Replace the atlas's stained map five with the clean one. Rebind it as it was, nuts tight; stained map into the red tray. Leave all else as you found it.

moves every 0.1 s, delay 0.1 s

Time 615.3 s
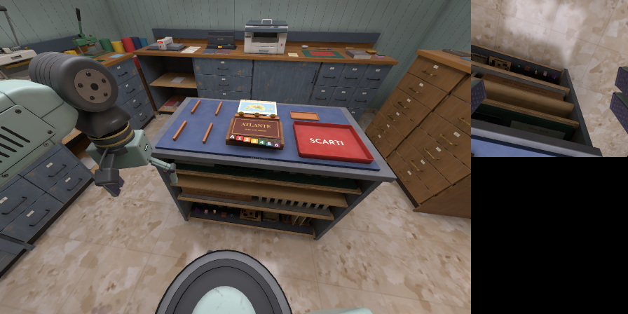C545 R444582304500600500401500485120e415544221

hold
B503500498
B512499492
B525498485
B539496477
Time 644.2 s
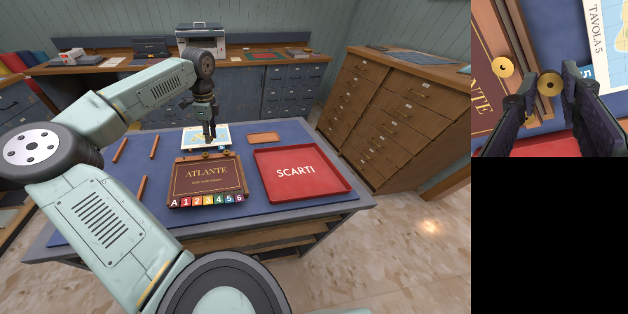C545 R477592368500600499523501597024e426547292

R546501534500553500500
R547500534501554500500
R546500534501554499500
R545500534501553499500
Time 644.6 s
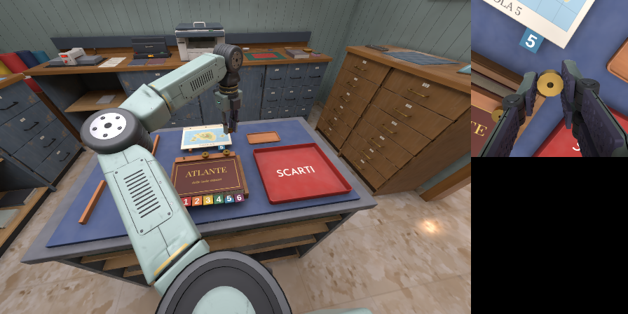C545 R496592382499600499583501555024e441551310

R546500535501554499500
R545503533501552499500
R544508532501554499500
R534519526501554500500
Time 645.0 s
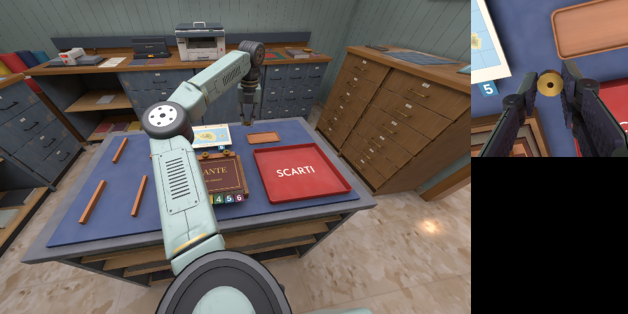C545 R514593395500600499599500484024e461554323

R523530518501553500500
R511538510501552499500
R504541505501552499500
R500538501501549499500
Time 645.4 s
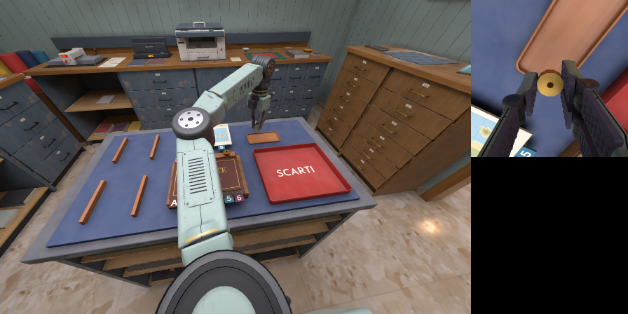C545 R523606402500600499561500420024e473560329

R499533500500543499500
R499522500500526500500
R500513500500510500500
R500505499
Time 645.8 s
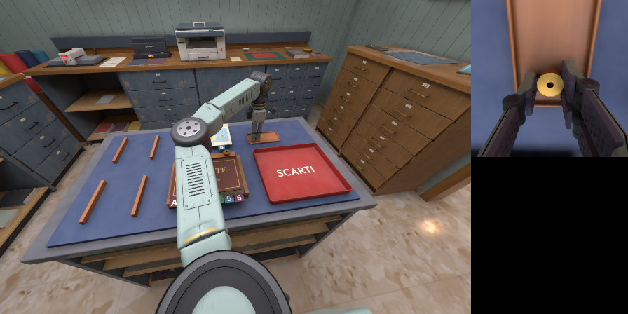C545 R523618402500600500516500401024e470567330

R500502500
R500502500
hold
R500502500500500500512
hold
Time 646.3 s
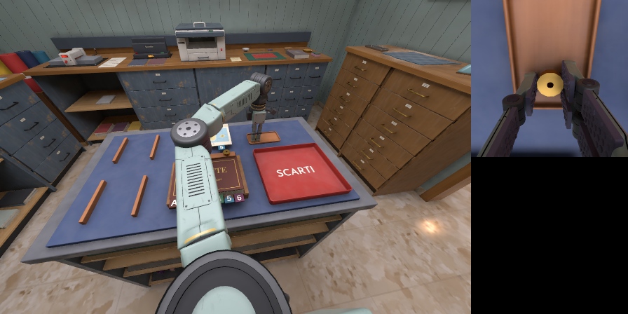C545 R523618402500600500515500401024e470568330

hold
hold
R500498500
R500490500
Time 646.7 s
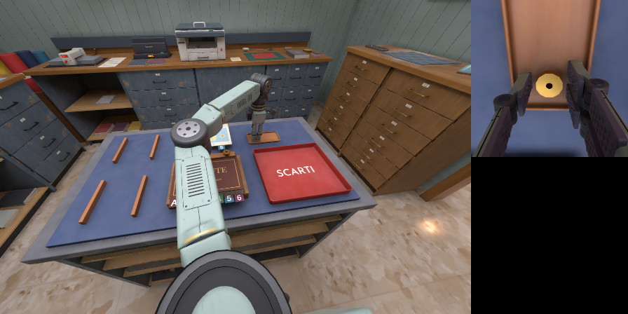C545 R523619402500600500515500401036e470568330

R500479500500502500500
R499470499500514500500
R497467497500527500500
R493465494500535500500
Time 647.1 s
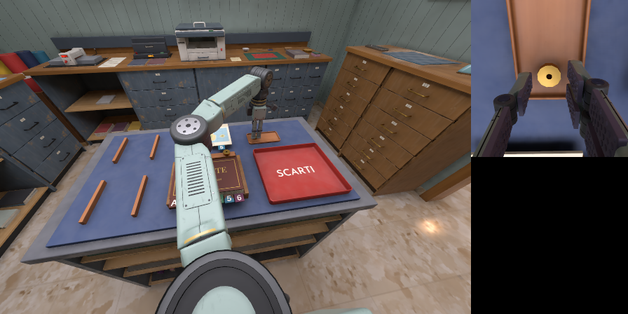C545 R523611402500600500508500400036e471565329

R489466490500537500500
R483470484499536500500
R477474478499536500500e473482485
R468480470500537500500
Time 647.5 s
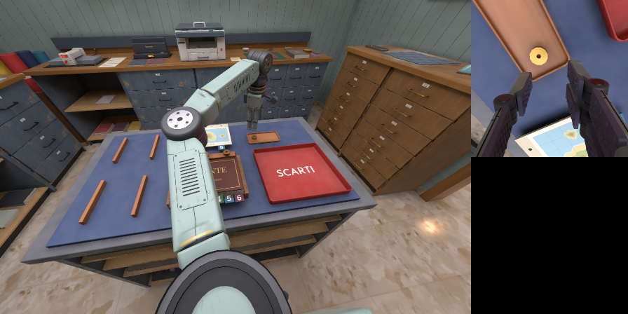C545 R519598398500600500459500409036e467558327

R462487464500536500500
R459494461499536500500e450490467
R458499459499536500500e451492464
R457500459499536500500e453499463
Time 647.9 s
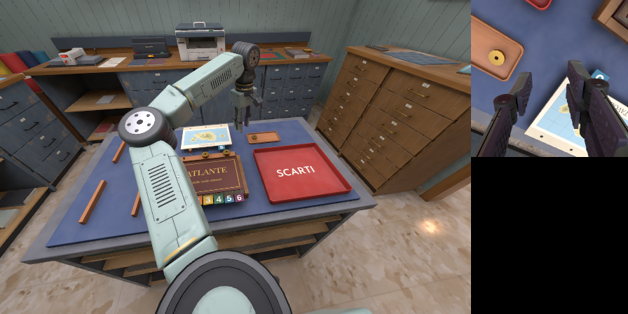C545 R505592384500600501420501440036e449553316

R457500459499536500500e457500461
R458501460498536500500e462496458
R458501459498537500500e464501457
R462502463499536500500
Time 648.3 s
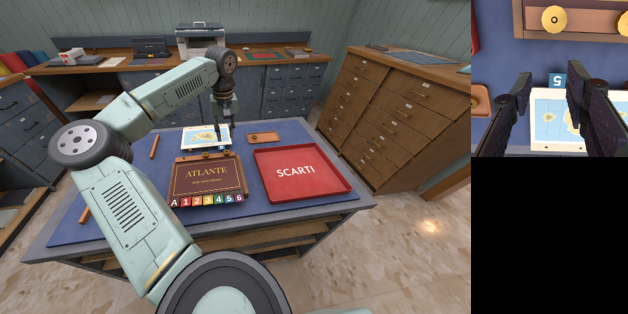C545 R487592368500600501401500488036e430552300

R465504467499535500500e473509464
R474507475499529500500e482499469
R484509484499521500500e489500480
R492507492499512500500e494503490
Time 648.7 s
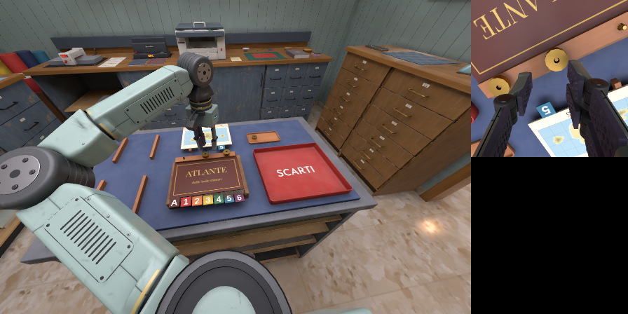C545 R473593355500600501406500535036e419554285

hold
hold
hold
R500506500500501500500
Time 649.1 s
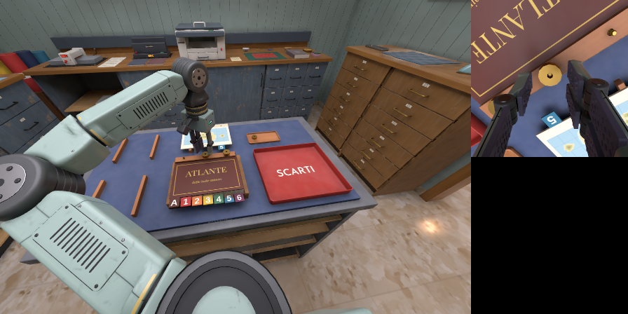C545 R471595352500600500410500544036e418555282

R500512500500503500500
R500515500500503500500
R500512500500502500479
R500507500
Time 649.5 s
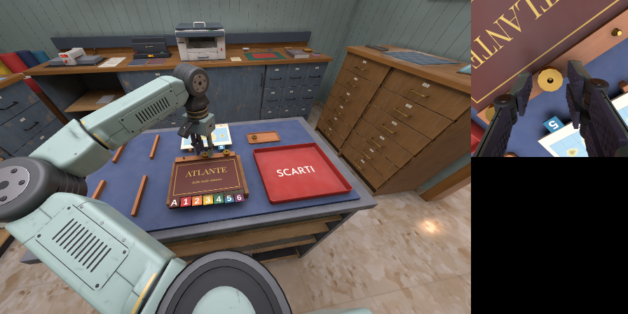C545 R471598352500600500412500547036e417557282

hold
hold
hold
hold
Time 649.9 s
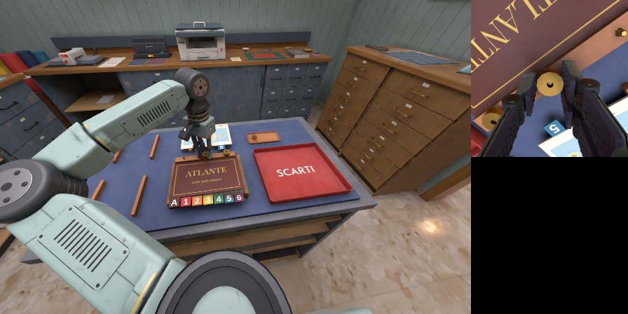C545 R471600352500600500412500548025e417558282

hold
hold
R500500500500495500500
R500500500500475500500
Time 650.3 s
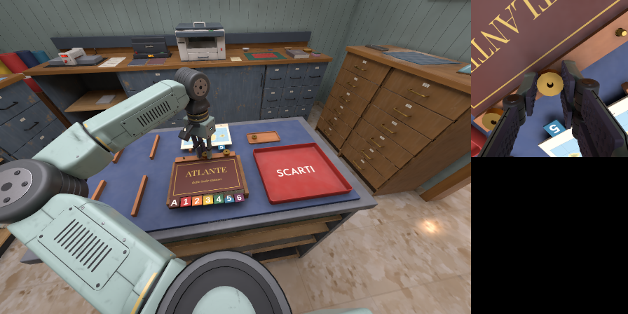C545 R471600352500600500412500548024e417558282

R500500500500452500500
R500500500500439500500
R500500500500437500500
R500500500500436500500e505476492
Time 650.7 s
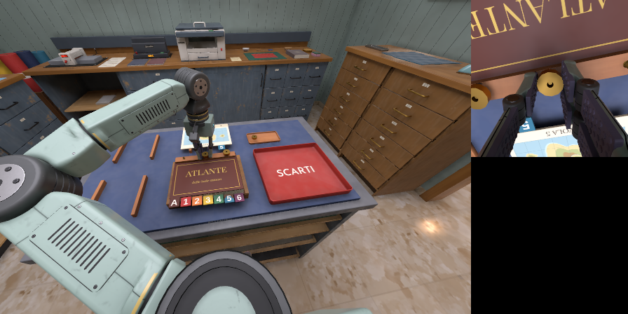C545 R471600353500600500400500496024e417554281

R500500500500438500500e505480494
R500500500500437500500e502492498
R500500500500437500500e501499501
R500500500500437500500e500502502
